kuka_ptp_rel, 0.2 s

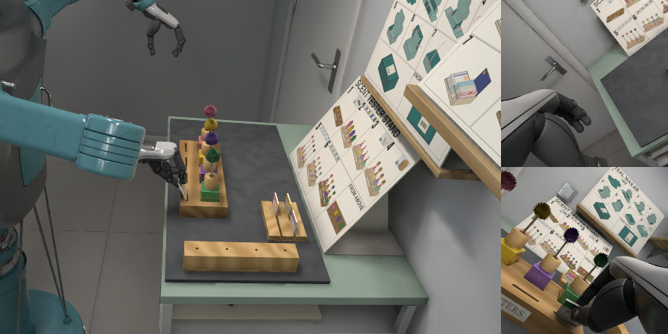R joints 102 28 -122 137 9 -104 125, 476 -110 84, 53 1 -84, 84 -11 53, 0, tips 15 38 124, 17 51 125, 7 45 63. L joints 106 87 -74 131 76 -85 53, 423 372 212, -1 0 -100, -99 -17 1, 50, tips 15 -14 124, 24 -79 125, 6 -79 125. Torso joints 268. Base. Camera 438 -1062 715, 17 84 -52, 98 -12 13

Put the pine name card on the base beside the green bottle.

R: PTP_REL {A1 3.01, A2 2.28, A3 4.50, A4 -2.72, A5 12.21, A6 8.42, A7 -4.37}
L: PTP_REL {A1 -0.07, A2 0.03, A3 -0.07, A4 0.00, A5 -0.07, A6 0.10, A7 -0.01}
L: GRIP(49.8)
